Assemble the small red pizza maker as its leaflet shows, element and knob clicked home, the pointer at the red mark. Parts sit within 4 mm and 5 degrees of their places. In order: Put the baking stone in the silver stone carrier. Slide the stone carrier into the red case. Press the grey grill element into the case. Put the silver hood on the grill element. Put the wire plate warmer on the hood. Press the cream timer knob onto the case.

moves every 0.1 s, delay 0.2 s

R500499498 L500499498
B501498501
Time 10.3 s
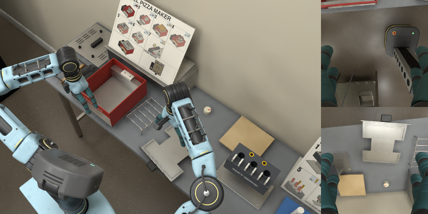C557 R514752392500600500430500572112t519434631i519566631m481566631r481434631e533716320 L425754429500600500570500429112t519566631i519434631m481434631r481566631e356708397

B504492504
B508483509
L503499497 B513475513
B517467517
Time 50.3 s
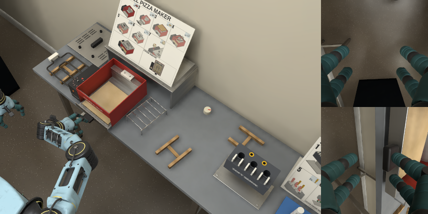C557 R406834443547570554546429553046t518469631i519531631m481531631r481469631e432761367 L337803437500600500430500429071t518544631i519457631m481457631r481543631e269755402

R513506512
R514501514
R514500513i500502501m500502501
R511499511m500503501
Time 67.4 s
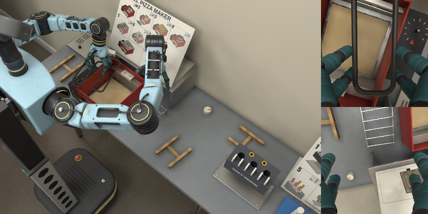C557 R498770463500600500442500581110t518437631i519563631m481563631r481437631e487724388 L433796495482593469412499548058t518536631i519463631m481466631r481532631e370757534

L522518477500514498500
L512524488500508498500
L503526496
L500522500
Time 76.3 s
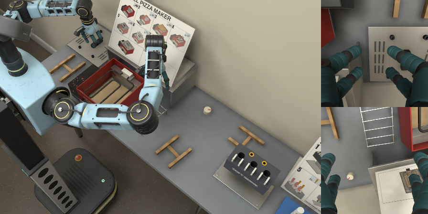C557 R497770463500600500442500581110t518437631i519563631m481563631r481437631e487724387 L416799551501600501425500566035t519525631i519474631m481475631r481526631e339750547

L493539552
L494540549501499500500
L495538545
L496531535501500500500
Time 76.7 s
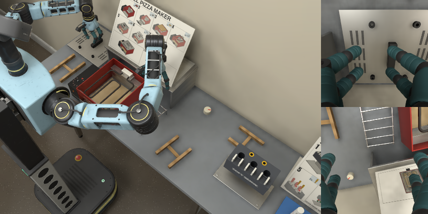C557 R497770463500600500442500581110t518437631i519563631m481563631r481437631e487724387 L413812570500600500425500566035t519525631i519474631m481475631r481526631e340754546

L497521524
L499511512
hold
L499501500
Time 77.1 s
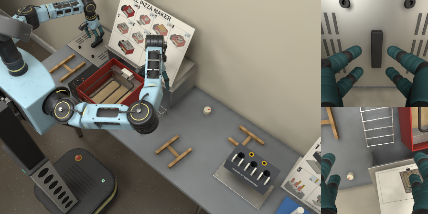C557 R497770463500600500442500581110t518437631i519563631m481563631r481437631e487724387 L411824585499600499425500566035t519525631i519474631m481475631r481526631e347757544

hold
hold
hold
hold
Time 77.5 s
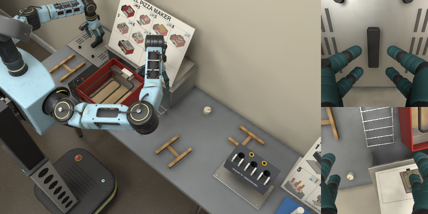C557 R497770463500600500442500581110t518437631i519563631m481563631r481437631e487724387 L411825585500600500425500566035t519525631i519474631m481475631r481526631e347757544

L500499499
hold
L500499498
hold
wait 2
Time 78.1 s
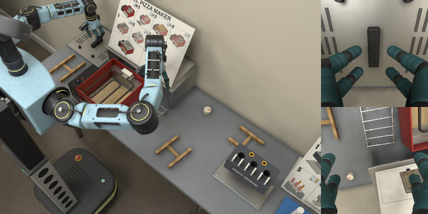C557 R497770463500600500442500581110t518437631i519563631m481563631r481437631e487724387 L412825585500600500425500566035t519525631i519474631m481475631r481526631e348757544

L498506499
L498514498
L498521498500499500500
L498524498
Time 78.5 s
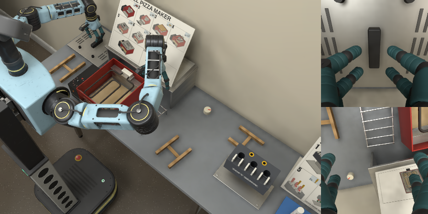C557 R497770463500600500442500581110t518437631i519563631m481563631r481437631e487724387 L411827585500600500425500566035t519525631i519474631m481475631r481526631e348758544

L498522498
L498518499
L499510499
hold
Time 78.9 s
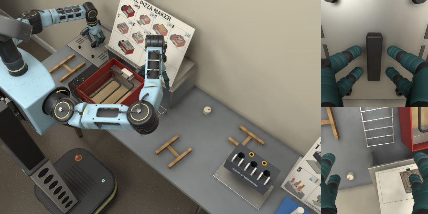C557 R497770463500600500442500581110t518437631i519563631m481563631r481437631e487724387 L411835585500600500424500565035t519525631i519474631m481475631r481526631e350762542

hold
Lt500494500i500505500m500507500r500493500
Lt500488500i500511500m500513500r500487500
Lt500488500i500511500
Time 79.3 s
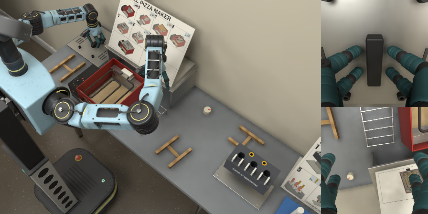C557 R497770463500600500442500581110t518437631i519563631m481563631r481437631e487724387 L411836585500600500424500565033t519524631i519475631m481475631r481525631e350762542

Lt500494500i500509501m500506500r500494500
Lt500498499i500501500m500503499r500498499
Lt500485493i500520491m500523489r500478490
L499499499t500474486i500535478m500538476r500463477
L499492499t500471484i500540473m500542471r500459472e501494502
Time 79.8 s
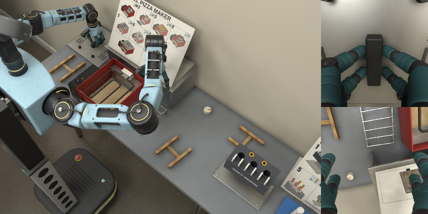C557 R497770463500600500442500581110t518437631i519563631m481563631r481437631e487724387 L411836585500600500424500565019t519517632i519482632m481482632r481517632e350762542

L499483499t500470482i500541471m500543468r500458469
L499468499t500469481i500542468m500545466r500456467
L499458498i500543467m500545465r500456466
L499458498t500469480i500544465m500546463r500455464
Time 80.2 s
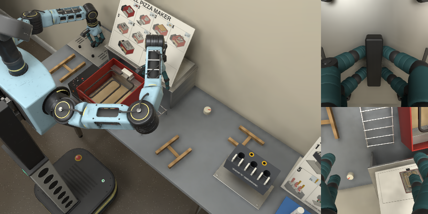C557 R497770464500600500442500581110t518437631i519563631m481563631r481437631e487724387 L411835585500600500424500565015t519515630i519484631m481484631r481515631e349761542

L499467499t500468480
L499480499m500547462
Li500545463m500547461r500455462
hold
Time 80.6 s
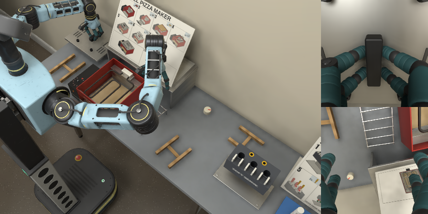C557 R497770463500600500442500581110t518437631i519563631m481563631r481437631e487724387 L411821585500600500424500565015t519514630i519484631m481484631r481515631e346755545

hold
hold
hold
hold
L499497498
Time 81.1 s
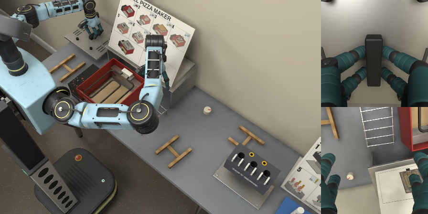C557 R497770463500600500442500581110t518437631i519563631m481563631r481437631e487724387 L411820585500600500424500565015t519514630i519484631m481484631r481515631e346755545

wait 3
L493490493
L486481486
L478469477
L471460470499501500500e460485506
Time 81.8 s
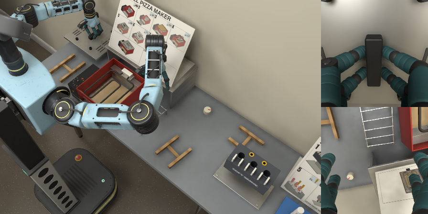C557 R498771464500600500442500581110t518437631i519563631m481563631r481437631e487724387 L410818583500600500424500565015t519514630i519484631m481484631r481515631e342755546

L468454465
L468453461499502500500
L471454459499504500500
L473456456499506500500
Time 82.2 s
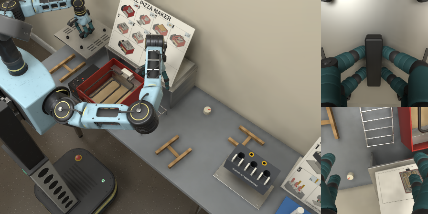C557 R497770463500600500442500581110t518437631i519563631m481563631r481437631e487724387 L399803572500600501425500566015t519514630i519484631m481484631r481515631e326749547

L479459452499510501500
L485464447499514501500
L498473443499520501500
L510481441499524500500i500546462e513496503
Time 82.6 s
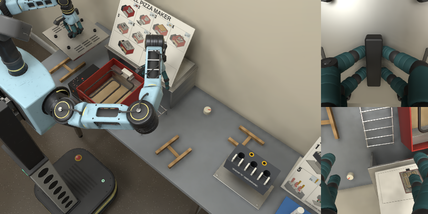C557 R497770464500600500442500581110t518437631i519563631m481563631r481437631e487724387 L391789555501600501433500574015t519514630i519484631m481484631r481515631e316745546

L520488439499527500500e527498506
L525493439499528500500e536500506
L528496440499529501500e546503505
L531497441499529500500e552503502
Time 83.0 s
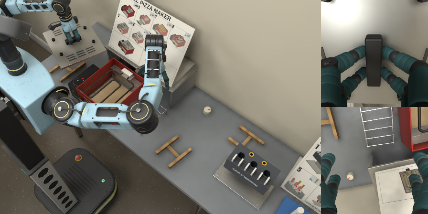C557 R497771463500600500442500581110t518437631i519563631m481563631r481437631e487724388 L396785537501600501455500589015t519514630i519484631m481484631r481515631e319744547

L533500442498529500500e555503499
L535501444499530499500e556503495
L538503447499530499500e560503489
L541505449499531499500e559503485
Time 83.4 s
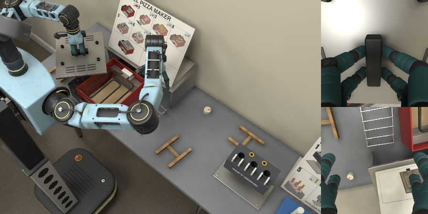C557 R497770463500600500442500581110t518437631i519563631m481563631r481437631e487724388 L407785516500600500489500599015t519514630i519484631m481484631r481515631e336745548

L544508453499531500500e559502480
L547510457499532499500
L550512462499532499500
L550514467499532499500
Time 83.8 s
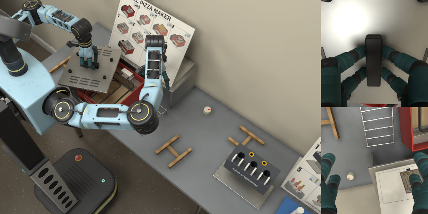C557 R497771463500600500442500581110t518437631i519563631m481563631r481437631e487724388 L425789497499600499532501595015t519514630i519484631m481484631r481515631e363746541

L543516475499527499500
L533517482500521498500
L519518490500512498500
L508517496500506498500
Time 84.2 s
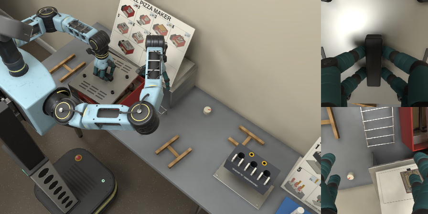C557 R498771463500600500442500581110t518437631i519563631m481563631r481437631e487724388 L441795487498600498562503578015t519514630i519484631m481484631r481515631e378748530

L501511499
Lt500469481i500546461m500548460r500455463
hold
hold
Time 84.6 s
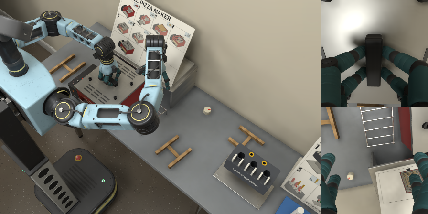C557 R497770463500600500442500581110t518437631i519563631m481563631r481437631e487724388 L444800487499600498566502575015t519514630i519484631m481484631r481515631e379750529

hold
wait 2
L498497501
hold
hold
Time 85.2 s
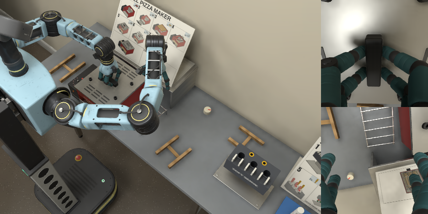C557 R498771463500600500442500581110t518437631i519563631m481563631r481437631e487724388 L444800486499600498566502575015t519515630i519484631m481484631r481515631e379750529

L498498500
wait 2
L498500499
L498503499500499500500
L498506499
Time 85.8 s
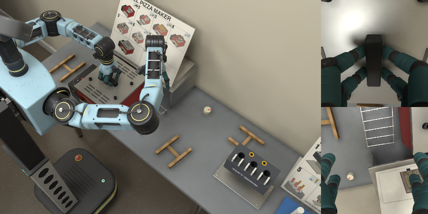C557 R498771463500600500442500581110t518437631i519563631m481563631r481437631e487724388 L444800487499600498566502575015t519515630i519484631m481484631r481515631e379750529

L498506500
L498505500
L498504500
hold
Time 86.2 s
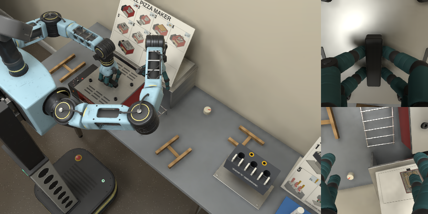C557 R498771463500600500442500581110t518437631i519563631m481563631r481437631e487724388 L444803487499600498565502576015t519515630i519484631m481484631r481515631e379752529

Lt500469482i500546460
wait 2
L499501500t500483492i500528484m500529484r500473485
Lt500500499i500500501m500499500r500499500
Lt500502500i500498500m500498500r500502500
